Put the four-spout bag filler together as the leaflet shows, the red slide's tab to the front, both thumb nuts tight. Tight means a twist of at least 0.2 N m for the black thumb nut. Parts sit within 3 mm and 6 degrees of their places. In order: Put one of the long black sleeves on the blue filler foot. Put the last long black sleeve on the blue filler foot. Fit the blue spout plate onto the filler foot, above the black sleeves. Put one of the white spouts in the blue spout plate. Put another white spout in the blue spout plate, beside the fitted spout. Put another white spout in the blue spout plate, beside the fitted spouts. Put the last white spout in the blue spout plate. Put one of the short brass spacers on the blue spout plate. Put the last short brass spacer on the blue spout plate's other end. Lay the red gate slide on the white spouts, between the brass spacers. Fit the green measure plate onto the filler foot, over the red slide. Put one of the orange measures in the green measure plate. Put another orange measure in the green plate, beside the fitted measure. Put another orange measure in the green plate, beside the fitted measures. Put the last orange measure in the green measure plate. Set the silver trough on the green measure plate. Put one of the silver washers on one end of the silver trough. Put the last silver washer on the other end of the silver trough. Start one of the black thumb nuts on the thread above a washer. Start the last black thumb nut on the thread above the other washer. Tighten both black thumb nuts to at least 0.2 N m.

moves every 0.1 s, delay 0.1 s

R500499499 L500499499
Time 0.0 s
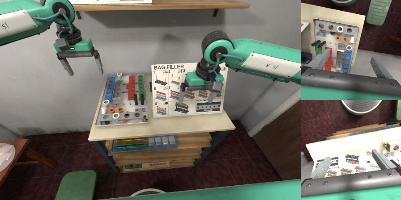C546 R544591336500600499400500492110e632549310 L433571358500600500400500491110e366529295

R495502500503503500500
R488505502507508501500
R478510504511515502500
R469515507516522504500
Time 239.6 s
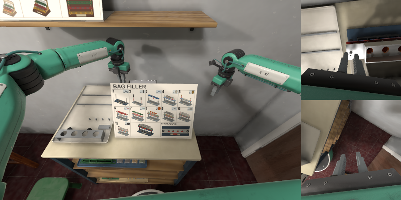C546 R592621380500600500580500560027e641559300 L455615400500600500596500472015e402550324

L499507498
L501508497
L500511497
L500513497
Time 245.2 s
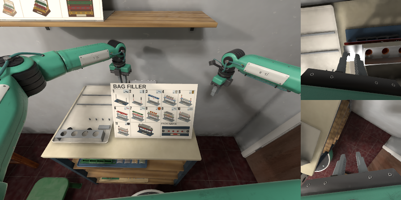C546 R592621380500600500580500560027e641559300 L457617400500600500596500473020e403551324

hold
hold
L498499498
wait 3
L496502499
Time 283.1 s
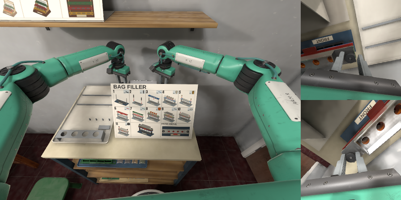C546 R519621398500600499429501570025e589561336 L455619400500600500410500543034e402558323

R499498498500557500500 L500499498500456501500e505498502
R499498498500557500500 L500499498501445500500
R500498498500557500500 L500498499501443500500
R500498498500557500500 L500499498500443500500
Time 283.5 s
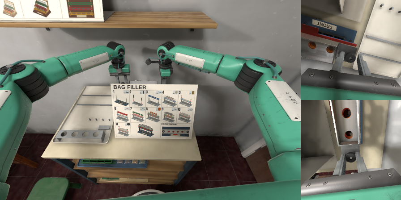C546 R519621398500600499504501600025e589560336 L455619400500600501402500482035e402558323

R500498498500557500500 L500499498500443500500
R500498498500557500500 L500499498500443500500
R499498498500557500500 L500499499501443500500
R499498498500557500500e496502501 L500499499501443500500e504498501
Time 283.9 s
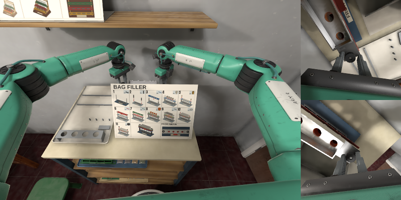C546 R519621398500600500577500564025e589560336 L455619400500600500448500415035e402557323

R499498497499553500500 L499499498500447500500
R499498497499534500500 L499498498500466500500
R499498497500513500500 L500498498500487500500
hold
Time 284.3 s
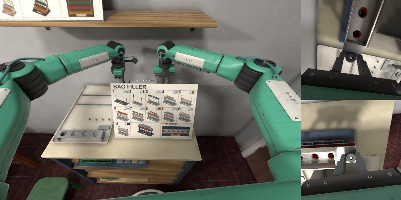C546 R519621398500600499600500508025e589560336 L455619400500600500506500400035e402556323

hold
hold
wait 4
R499498497499523500500 L499498498501477500500
R499498497499546500500 L499498498501454500500
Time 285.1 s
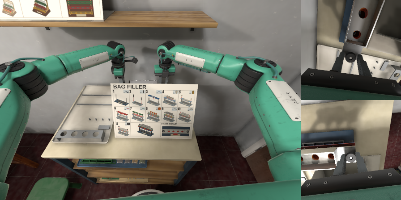C546 R519621398500600500600500504025e589560336 L455619400500600500509500400035e402556323

R499498497500555500500 L499498498500444500500
R499498497500556500500 L500499498500443500500
R499498497499557500500 L500499498500443500500
R499498497499557501500 L500499498501443500500
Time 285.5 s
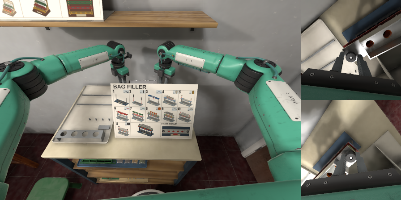C546 R519621398500600500572500431025e589560336 L455618400500600500579500438035e402555323

R499498498500557500500 L500499499501443500500e505496501
R499498498500557500500e495497502 L500498499500443500500
R499498498500557500500 L500498499500443500500
R499498498500553500510 L499499498500443500500
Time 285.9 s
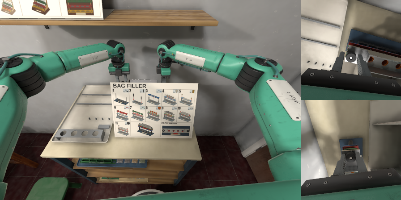C546 R519620398500600500497500400025e589559336 L456617400500600500599500517035e402552323

R499498498500534500509 L499500498500443500500
R499498498500509500500 L499498499501443500500
R500499499500479501500 L500499499501443500500
R500499499500456501500 L500499499500443500500
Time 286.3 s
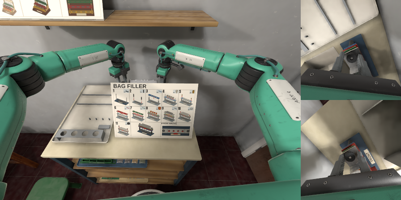C546 R519620398500600500463500407034e589558337 L455618400500600501553499585035e403552323

R501499499500445500500 L500499499500443500500
R500499499500443500500 L500498499500444500500
R500499499500443500500 L500499498500444500500
R500499499501443500500 L500499498500447500478
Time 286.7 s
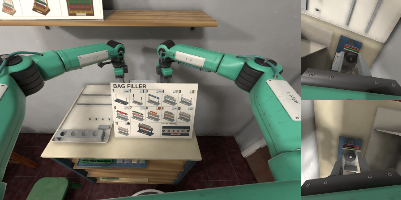C546 R519620398499600499540499408034e589559337 L455618400500600500474500596035e403550323

R500499499501443500500 L500499498500466500500
R500499498500443500500 L500499498500491500500
R500498498500443500500 L500499498500521500500
R500498499501443500500 L500499498500544500500
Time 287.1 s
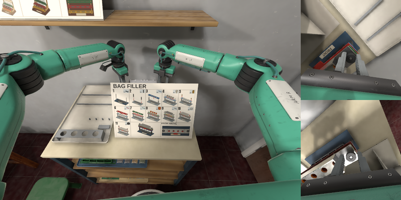C546 R519620398500600499595500468034e589559336 L455618400500600501442499581025e403550323

R500499499501443500500 L500499498500556500500
R500499498500443500500 L500499498500558500500
R500498498500443500500 L500499497500558500500
R500498499500443501500 L500499497500558500500
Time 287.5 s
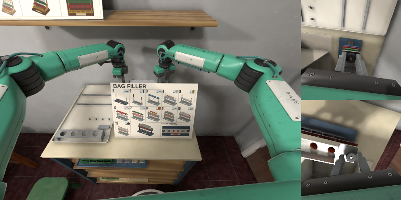C546 R519620398500600499587500549034e589560336 L455618400500600501516499599025e402551323

R500499498500443501500 L500499497499558500500
R500499498500443500500e496497501 L500498497499558500500
R500498498501443500500 L500498497500558500500
R500498499501443500500 L500498497500558500500
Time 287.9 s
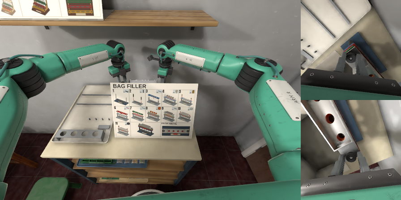C546 R519620398500600499522501597034e589559336 L455618400500600500584500554025e402553323

R500499498500443500500 L500498496500558500500
R500499498500444500500 L499498496500558500500
R500498498500444500500 L499498496500558501500e504502502
R500499498500443500500 L499498497500557501500e505501502
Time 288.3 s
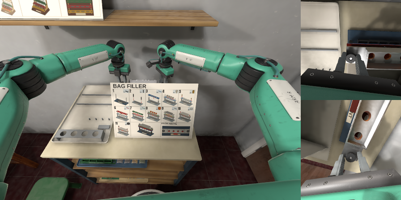C546 R519620398500600499443500582034e589559336 L456618400500600501596500474024e402554323

R499499498500443500500 L499498497500557500500
R499499498500443500500 L499498497500558500500
R500498499501443500500 L498498497500558501500
R500498498501443500500 L498498497500558501500
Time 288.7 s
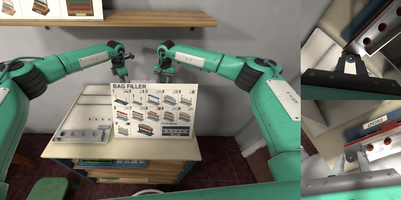C546 R519620398500600499401500513034e589559336 L456618400500600501546500411024e402555323

R500498498500443500500 L498498497500558501500
R499498498500447500478 L498498497500558500500
R499499499500466500500 L498498497500558500500
R499499499500491500500 L498498497500558500500
